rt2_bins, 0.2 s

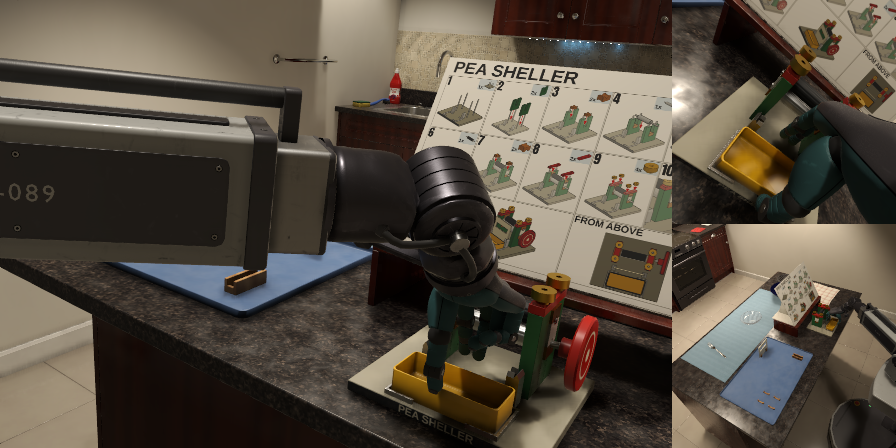R 591 -218 66, 2 1 -100, 98 19 2, 73, tips 15 4 122, 23 91 122, 7 91 123, -9 31 78, -18 32 70. Base. Camera 88 -541 381, 67 69 -29, 73 -68 7

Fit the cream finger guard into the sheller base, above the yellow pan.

0 129 130 147 128 128 128 81 128 133 128 128 123 129 128 123 128 128 128 128 128 128 128 128 128 128
